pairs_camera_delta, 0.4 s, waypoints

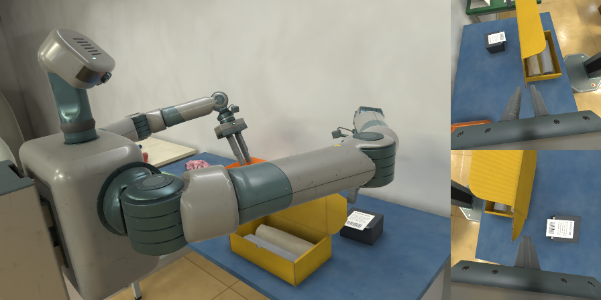R 397 154 1085, -7 94 33, 73 -18 66, 0. L 78 43 1367, 40 92 -5, -73 29 -62, 25. Base. Camera 751, -11 -95 -31

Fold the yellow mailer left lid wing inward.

R: position x=+0 y=+0 z=+0 rotation rx=+0.2 ry=-0.1 rz=+0.1 | L: position x=+0 y=+0 z=+0 rotation rx=+0.1 ry=+0.0 rz=-0.1 | base forward=+0 left=+0 turn_left=+0.0
